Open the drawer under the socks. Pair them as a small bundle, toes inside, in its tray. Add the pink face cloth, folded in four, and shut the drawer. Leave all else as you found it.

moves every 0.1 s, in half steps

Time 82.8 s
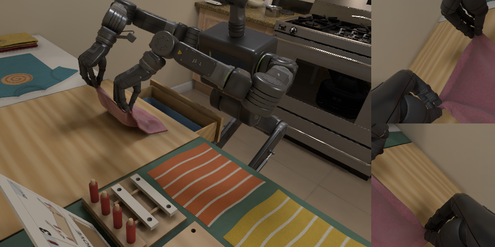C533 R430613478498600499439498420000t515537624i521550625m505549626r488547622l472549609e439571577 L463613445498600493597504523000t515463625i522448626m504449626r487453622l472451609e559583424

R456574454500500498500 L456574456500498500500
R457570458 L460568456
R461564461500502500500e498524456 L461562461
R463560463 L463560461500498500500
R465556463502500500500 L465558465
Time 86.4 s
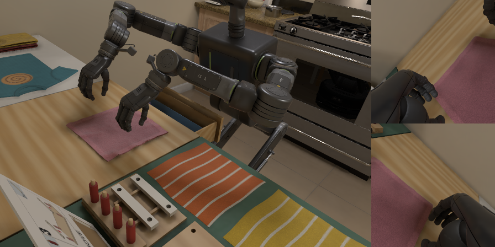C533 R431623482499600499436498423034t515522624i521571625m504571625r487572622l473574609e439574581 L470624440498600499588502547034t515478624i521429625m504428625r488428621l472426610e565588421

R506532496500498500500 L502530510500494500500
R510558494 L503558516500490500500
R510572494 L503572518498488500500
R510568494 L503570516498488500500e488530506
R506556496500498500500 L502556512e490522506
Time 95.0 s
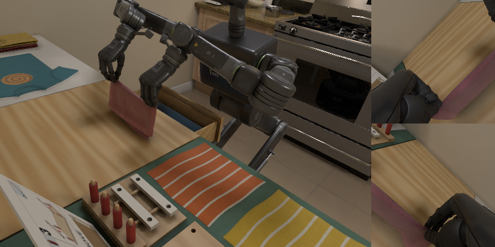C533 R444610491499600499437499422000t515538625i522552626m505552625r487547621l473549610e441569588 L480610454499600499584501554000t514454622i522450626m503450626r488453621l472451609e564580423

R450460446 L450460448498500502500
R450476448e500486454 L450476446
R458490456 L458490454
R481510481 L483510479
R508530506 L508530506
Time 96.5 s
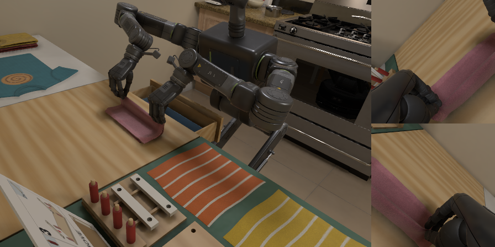C533 R452632500499600498437498422000t515538625i522552626m505552625r487547621l473549610e439578594 L488632462498600498584502554000t514454622i522450626m503450626r488453621l472451609e566591421

R529542527 L529544527
R523530521 L521530521
R514514511 L512514510
hold
hold
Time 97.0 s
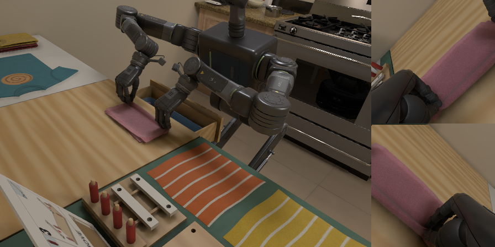C533 R456639504499600499437498422000t515538625i522552626m505552625r487547621l473549610e439582596 L492639467499600498584502554000t514454622i522450625m503450626r488453621l472451609e566594421

hold
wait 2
R502496500t504531485i498483492m499494497r500503501l499502500 L502496500t505477487i497516492m502508495r499498501l500498501
R502494500t502509495i499501498m499508500r499512502l496514502 L502494500t503495496i499501498m501496498r499489501l498490502
R502492500t501482501i500518501m499522501r498529502l498528501 L502492500t501517502i500485500m501486500r499479501l499479501
R500490500500502500500t502474501i503527500m500526501r500528500l500530500 L504492500t500526503i500479500m500482500r500476501l501478500
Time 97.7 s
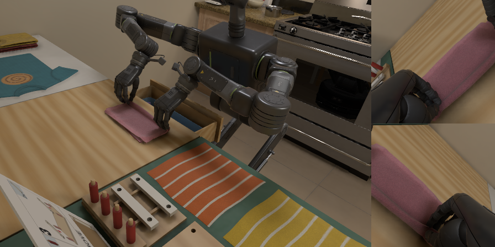C533 R456638504499600499437498422015t515533624i520561626m504565625r486566624l470568612e439581596 L492638467499600498584502554001t515459622i522444625m504442625r487439623l470438611e566594421

R500484502500506500500t501470501i502527499m500521500r501519499 L506484496t501526503i499482500m500484500r501485499
R502476502500512500500t500484499i501515498m500512499r502509498l503510498 L510474492t500514501i499488500m500489500r501493499l501493499
R502460502500520498500t500495499i500505499r501506499l501504499 L517458485l501497499
R502450498500526498500m500502500l501502499 L523446473i499498500
R502450494500534498500e501460464 L534440453e559468482
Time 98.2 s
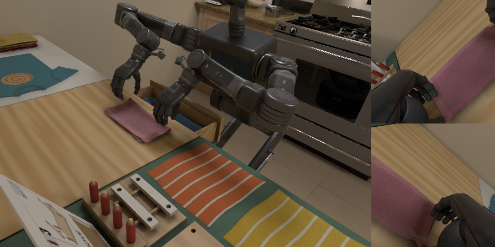C533 R455631504500600499427499432055t515511624i521582625m504582625r488582621l472584609e440578594 L495630463499600498584502554036t515479624i521427625m504428625r488428622l473426609e570591419

R506460488500538498500 L544440436l500499500e581470479
R509470482502542496500 L553444422e597478480
R511476478502544496500 L555446414500502500500e605488484
R511484472502544496500 L555456414502506500500e611498488
R511490468500544496500 L555464414502510498500
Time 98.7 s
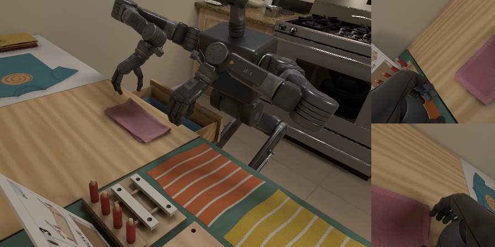C533 R457625499503600499408502461055t515512624i521582625m504582625r488582621l473584609e440569580 L508618444499600499585501552036t515479624i521427625m504428625r488427622l473425609e592586415

R513496464500542496500 L557472416502514498500
R513496462500542496500 L555476420500516498500
R513498460500542498500 L549480430500514498500
R513498460500544496500 L540484443500512498500
R514498458502544496500e527470423 L523488465
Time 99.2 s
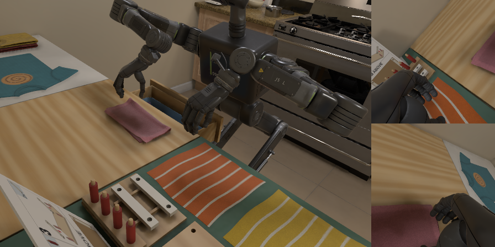C533 R460625489506600498400505496055t515512624i521582625m504582625r488582621l473584609e443566561 L519614427500600500591500542036t515479624i521427625m504428625r488427622l473425609e613589417

R512498458502544496500e535462425 L511494482500504500500
R514498458500542498500e543458428
R514500458500544496500e539474431
R514498458500544496500e540478433
R512494456500544496500e542480436
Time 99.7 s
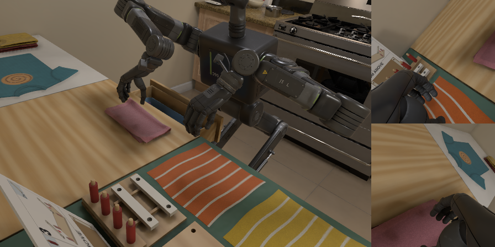C533 R464625479508600497405508532055t515512624i521582625m504582625r488582621l473584609e452558544 L520613425500600500591500542036t515479624i521427625m504428625r488427622l473425609e615589417

R514498458500542498500e540488439
R513498460500540496500e536498443
R511498468500532498500e526508453
R507498478500524498500
hold
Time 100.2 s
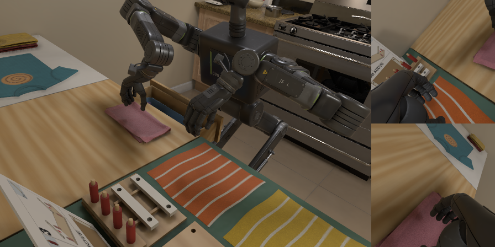C533 R466625470508600495418510556055t515512624i521582625m504582625r488582621l473584609e459557532 L520613426500600500591500542036t515479624i521427625m504428625r488427622l473425609e615589417

hold
R500498502498500500500
hold
R500498502
hold
R500498504
R498498506 L498496504
L498496506
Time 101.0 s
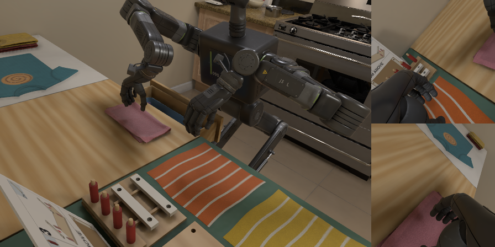C533 R466625470508599494418510556055t515512624i521582625m504582625r488582621l473584609e459558531 L520613426500600500591500542036t515479624i521427625m504428625r488427622l473425609e615589417

R498498504
hold
hold
hold
R500506504502506502500
R500516506504512504500
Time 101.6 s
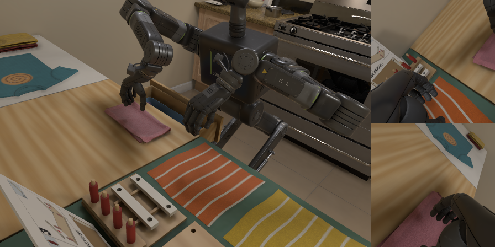C533 R466625471508600495418510557055t515512624i521582625m504582625r488582621l473584609e459558531 L519613426500600500591500542036t515479624i521427625m504428625r488427622l473425609e615588417

R502532508506520506500
R504542508508526510500
R504548508510528510500
R504546508510526510500
R502544506506518506500
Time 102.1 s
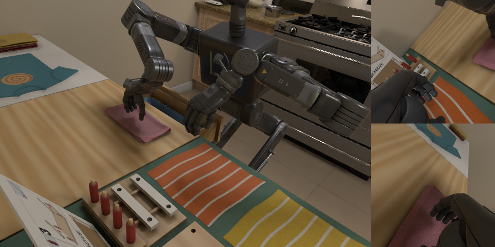C533 R466635472500600500431500572055t515512624i521582625m504582625r488582621l473584609e462563524 L519613426500600500591500542036t515479624i521427625m504428625r488427622l473425609e615589417

R502538504
R500530504
R500520504
hold
R500502502500502500500
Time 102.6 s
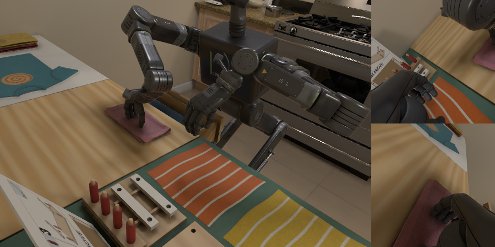C533 R466641472499600501433498575055t515511624i521582625m504582625r488582621l473584609e462567522 L519613426500600500591500542036t515479624i521427625m504428625r488427622l473425609e615588417

hold
hold
hold
Rt500506500i500495500m500495500r500495500l500495500
R500502502
R500504502i500495500r500495500l500495500
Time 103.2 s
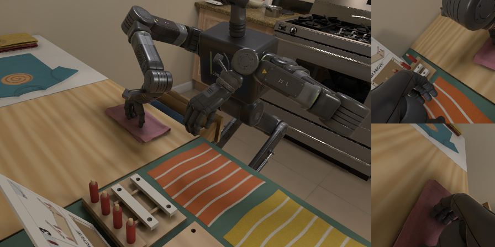C533 R466641472499600501434498575050t515514624i521579625m504579625r488579621l473580609e462568522 L519613426500600500591500542036t515479624i521427625m504428625r488427622l473425609e615589417

Rt500505500i500495500m500495500r500495500l500495500
Ri500495500m500495500r500495500l500495500
R500504504i500495500m500495500r500495500l500495500
Rt500505500i500495500m500495500r500495500l500495500
Ri500495500m500495500r500495500l500495500
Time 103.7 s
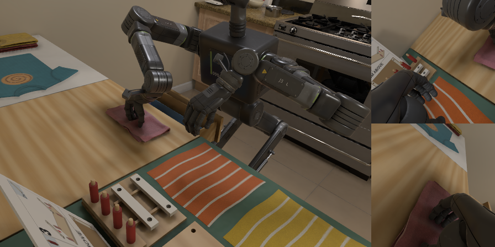C533 R466642472499600501434498575041t515516624i521573625m504573625r488572622l472573609e462568522 L520613426500600500591500542036t515479624i521427625m504428625r488427622l473425609e614589417

Ri500495500m500495500r500495500l500495500
R500506502t501505500i500495500m500495500r500495500l500495500
Rt501506500i500495500m500495500r500495500l500495500
R500504502i500495500m500495500r500495500l500495500
Rt501507500i500495500m500495500r500495500l500495500
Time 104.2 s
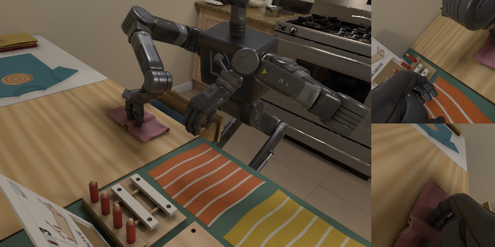C533 R466642472499600501434498575031t515520625i521566625m504566625r488564622l472565609e462568522 L520613426500600500591500542036t515479624i521427625m504428625r488427622l473425609e614589417

Rt500507500i500495500m500495500r500495500l500495500
Rt500507500i500495500m500495500r500495500l500495500
Rt500507500i500494500m500495500r500495500l500495500
Rt501508500i500494500m500495500r500495500l500495500
Rt501508500i500494500m500495500r500495500l500495500
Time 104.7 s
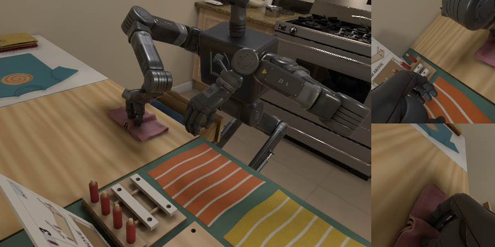C533 R466641472499600501434498575019t514526625i521560626m504559625r488557622l472558609e462568522 L519613426500600500591500542036t515479624i521427625m504428625r488427622l473425609e614589417

Rt501509499i500493499m500495500r500495500l500495500
Rt500504499i500492499m500494500r500495500l501495500
R502504504i500492499m500494499r500494500l501495500
Ri500492499m500493499r500494500l500496500
Ri500498499m500493499l500497500
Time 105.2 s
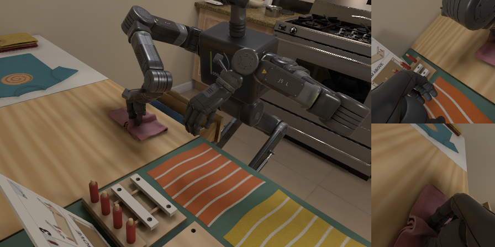C533 R466641473499600501434498575011t515527625i521554626m503554626r487549622l472550609e462568522 L519613426500600500591500542036t515479624i521427625m504428625r488427622l473425609e614589417

Rm501493499
Rt501512498i499493498m501497499
Rt502525492i499485495m501494496
Rt504537485i498479491m501491494
Rt504539482i497477489m501489493
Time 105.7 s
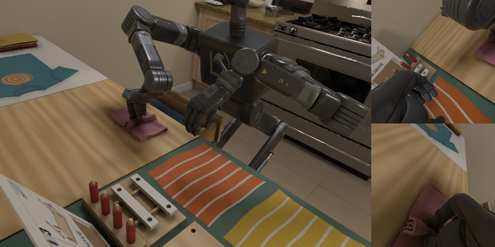C533 R466641473499600501434498575006t515530625i522550626m504552626r487547622l472549609e462568522 L520613426500600500591500542036t515479624i521427625m504428625r488427622l473425609e615589417

R500504502t504539483m501488494
hold
hold
hold
Rt504537483
R500498502
